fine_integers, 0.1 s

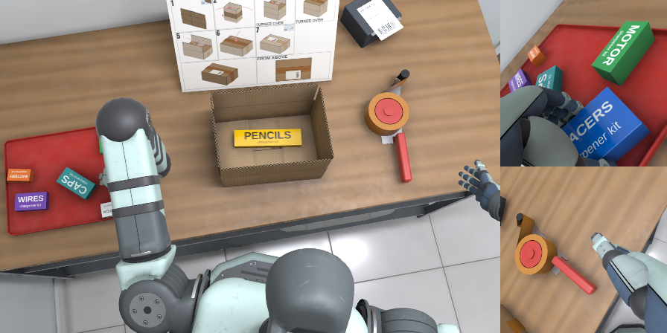R 438 -333 221, 31 88 -36, 43 -46 -77, 24, tips 46 87 62, 22 120 82, 4 127 88, -15 121 82. L 342 433 19, 17 -2 -98, 10 -99 4, 50, tips 13 -9 105, 18 -72 105, 3 -72 105, -11 -73 102. Base. Camera 110 62 1222, 25 4 -97, 18 -98 1
43848,-33273,22134,-19705,-2601,-6136,2385,4646,8722,6224,2225,12045,8159,368,12689,8835,-1466,12146,8175,34177,43337,1928,30969,1662,2695,5017,1279,-933,10458,1755,-7176,10521,316,-7243,10499,-1067,-7295,10196,0,0,0

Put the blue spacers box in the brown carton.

43838,-33263,22146,-19708,-2602,-6137,2427,4679,8756,6244,2261,11975,8231,368,12900,8532,-1459,12148,8171,34168,43347,2002,30964,1667,2707,3565,1303,-2215,10303,1745,-6467,10520,317,-6857,10423,-1065,-7163,10196,-13,-8,-2
